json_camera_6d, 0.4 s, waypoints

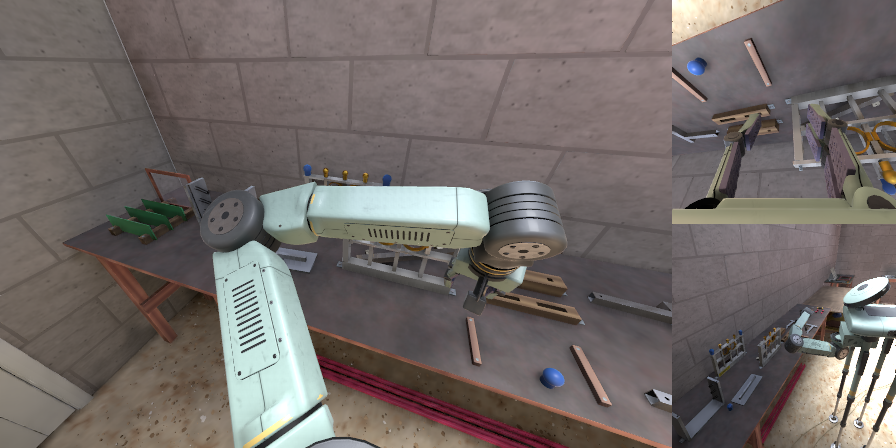R 272 120 451, 28 50 82, -81 -33 48, 58. Base. Head 4 35. Camera 559, 0 -82 -57
{"arm": {"position": [0.272, 0.120, 0.451], "rotation": [-0.508, 0.803, -0.310, -0.814, -0.329, 0.479], "gripper": 0.058}, "base": [0.000, 0.000, 0.000], "head": [0.072, 0.602]}

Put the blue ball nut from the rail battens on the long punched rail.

{"arm": {"position": [0.372, 0.221, 0.428], "rotation": [-0.661, 0.724, -0.198, -0.655, -0.428, 0.622], "gripper": 0.058}, "base": [0.000, 0.000, 0.000], "head": [0.071, 0.603]}
